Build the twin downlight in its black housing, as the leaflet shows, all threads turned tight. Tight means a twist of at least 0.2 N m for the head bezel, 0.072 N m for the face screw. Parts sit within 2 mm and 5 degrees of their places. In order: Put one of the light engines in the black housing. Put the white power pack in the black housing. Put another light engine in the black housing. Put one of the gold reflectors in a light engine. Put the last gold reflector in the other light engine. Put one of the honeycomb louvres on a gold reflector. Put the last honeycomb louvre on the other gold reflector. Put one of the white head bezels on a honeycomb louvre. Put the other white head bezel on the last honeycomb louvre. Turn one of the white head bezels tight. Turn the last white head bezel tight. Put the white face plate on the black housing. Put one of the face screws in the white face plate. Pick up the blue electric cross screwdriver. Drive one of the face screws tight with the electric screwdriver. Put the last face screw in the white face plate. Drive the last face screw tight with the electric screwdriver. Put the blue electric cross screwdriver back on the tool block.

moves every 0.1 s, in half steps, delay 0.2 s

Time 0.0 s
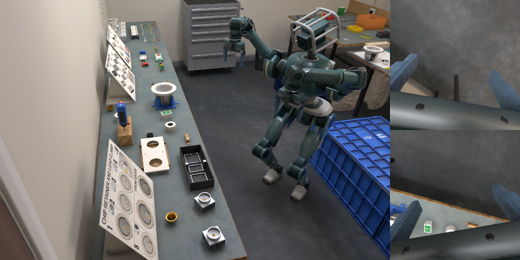C535 R553663643500600500569500428110e576628712 L609690550500600500569500427110e683647559

hold
R500494500 L500494500
R500482500e500482500 L500482500e500482500
R500466500e500464500 L500464500e500464500
R500454500e500456500 L500452500e500456500
R500448500e502456496 L500448500e499456501
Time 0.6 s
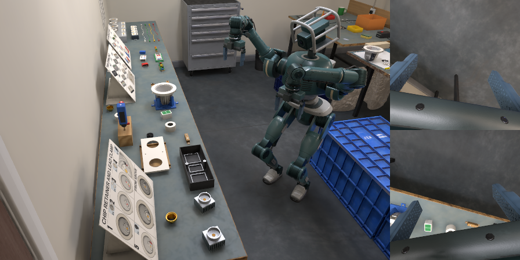C535 R553660643500600500569500428110e576627712 L609686550500600500569500427110e683646559

R500454500e501458499 L500454500e499458501
R500458500e500460500 L500460500e500458500
R500464500e499460501 L500466500e501460499
R500476500e497464506 L500476500e503464497
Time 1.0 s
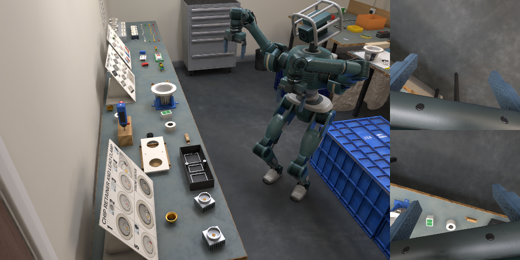C535 R553649643500600500569500428110e576617711 L609676550500600500569500427110e683636559

L500490500
hold
hold
L500498500
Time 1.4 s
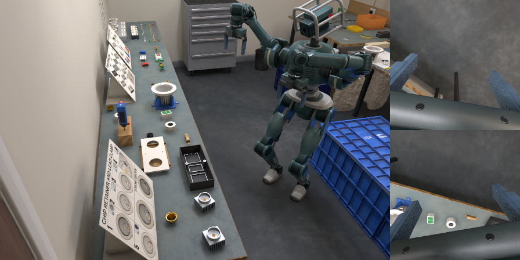C535 R553645643500600500569500428110e576610712 L609672550500600500569500427110e683629559

hold
R501506504500500500460 L503502497500494500470
R502534514500502500460e478522526 L509512492500472500500
R506566527500506500460e458548543 L518520487500448500500
R508592539500508500460e449570557 L524528481500428500500
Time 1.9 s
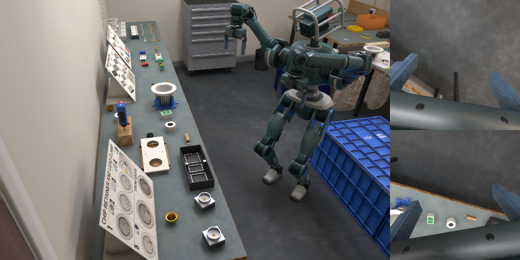C535 R553645643500600500569500428106e576611713 L610672550500600500570500429108e684629559

R509606546500510500468e457572563 L528534477500416500500
R511612547500510500500e465576562 L531536475500410500500
R511612547500510500500 L531538475500410500500
R511610547501510499500 L530538473500410500500
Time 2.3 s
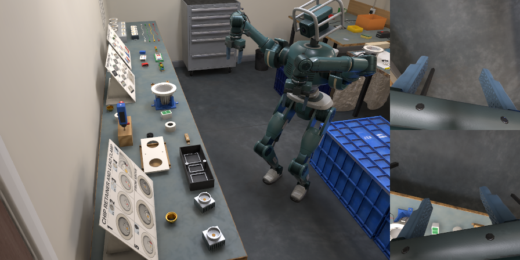C535 R555664651499600500565500424070e566624724 L615678546500600500596500472080e689630557

R511602544501508499500e485572549 L531536475500410500500
R508582536499506499500 L531536475500408500500
R506556524499506499500 L529536476500408500500e525516488
R504526510 L531536475500410500500e526524484
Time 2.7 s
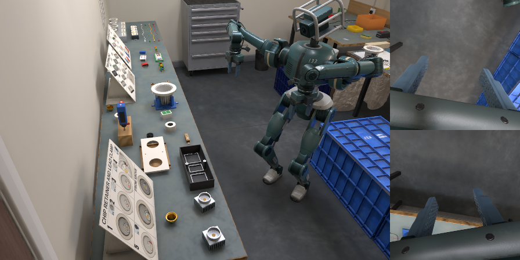C535 R557688661500600500559500419056e561640736 L621686540500600500592500540080e695631555

R501506501 L531538475500410500500e525528483
R500500500 L531536475500410500500e526522487
L529536476500410500500e526526487
L529536476500410500500e523522490
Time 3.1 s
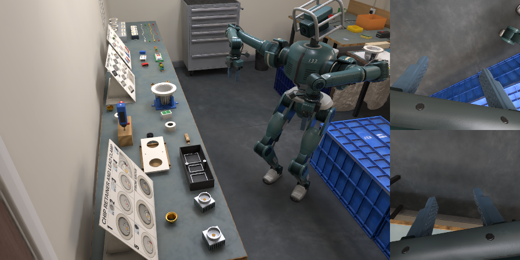C535 R558696664500600500557500418056e561645740 L628694534500600500545500589080e701635552

L531538475500410500500e522528488
L530536473499410499500e523528490
L528532477500416500500
L522526483500434500500
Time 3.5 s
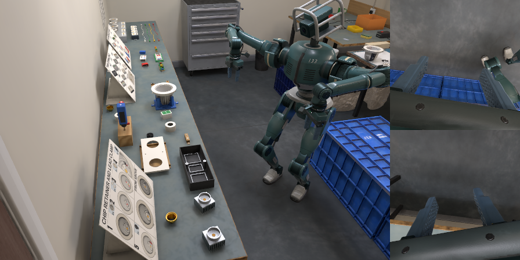C535 R558696665500600500557500418056e561645740 L635702529500600500478500597080e707641550

L515518487500454500500e513522494
L507510493500478500500
hold
L500498500499500499500
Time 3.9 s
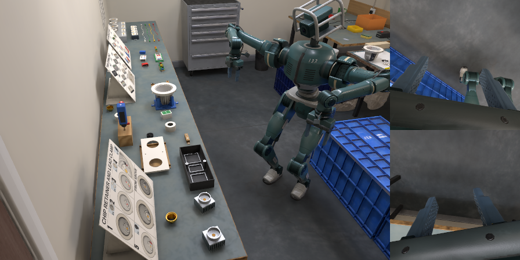C535 R558696665500600500557500418056e561645740 L639708525500600500433500574080e711645548

hold
L500500500500500500500
B501500500
B505500499
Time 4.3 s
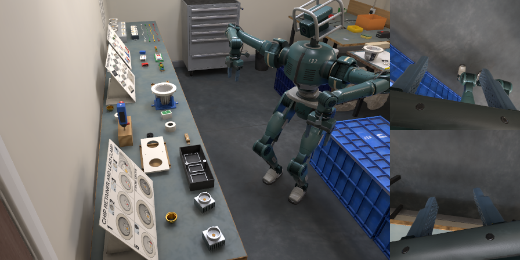C535 R558696665500600500557500418056e561645740 L640709524500600500431500572080e711646548

B512499497
B521499495
B529499494
B536498493
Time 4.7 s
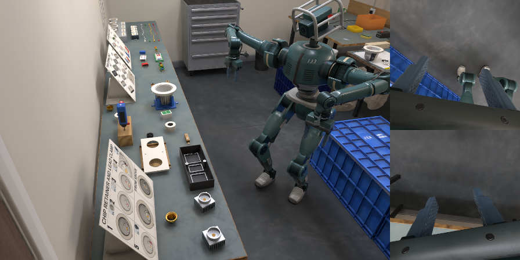C535 R556696663500600500556500417056e560645739 L636708523500600500431500572080e709646546

B542497491
B548497490
B554497489
B558497488
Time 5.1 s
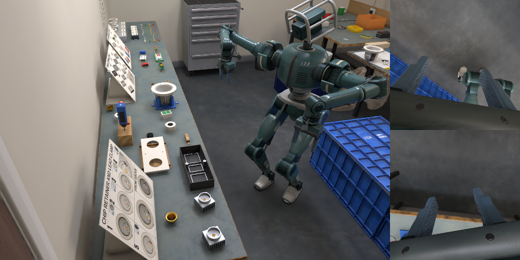C535 R542696655500600500554500416056e549645732 L620708513500600500433500574080e694646536

B562496486
B565496486
B568496485
B570496485
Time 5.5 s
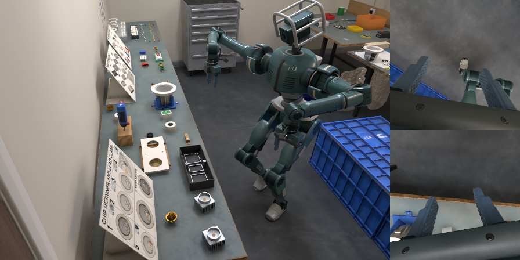C535 R521696643500600500551500414056e532645720 L593709498500600500436500577080e669646519

B570495485
B569495485
B568496486
B566497486
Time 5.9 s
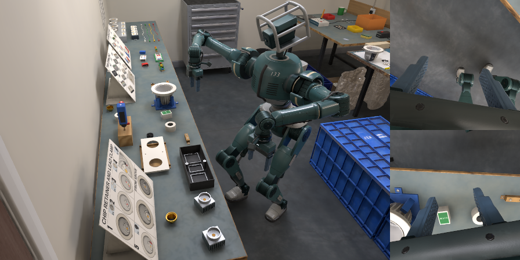C535 R496696631500600500547500412056e511645707 L561709482500600500440500580080e639646500

B563496486
B559496487
B555497489
B549497490
